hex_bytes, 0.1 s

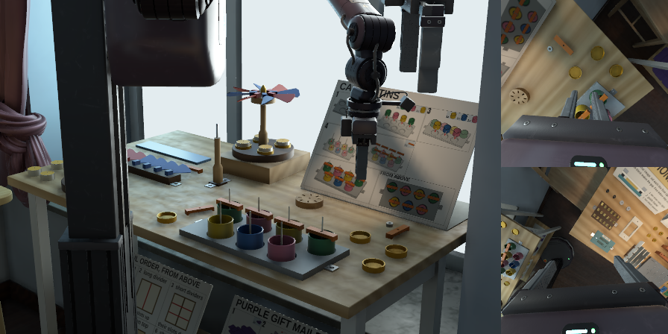R 197 171 889, 0 100 0, -2 0 -100, 110. L 229 496 1499, 0 100 0, -8 0 -100, 26. Base. Camera 665, 0 31 95, 100 0 0

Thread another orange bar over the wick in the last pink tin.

8008008008008008000008977A683A7FF80B719C37800800800
